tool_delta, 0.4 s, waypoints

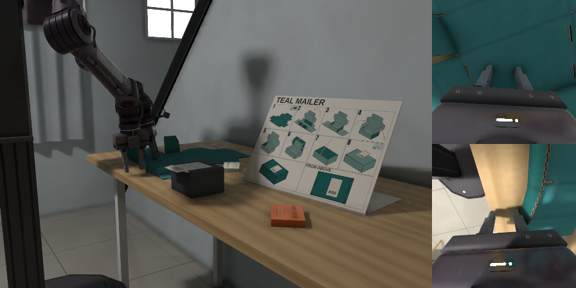R -278 302 1300, 4 100 8, 88 -8 46, 40. L -243 313 1559, 26 97 2, 6 0 -100, 50. Base. Camera 329, 0 17 99, 100 0 0

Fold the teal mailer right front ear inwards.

R508549501501500501503 L499499513500501500500 B500500500
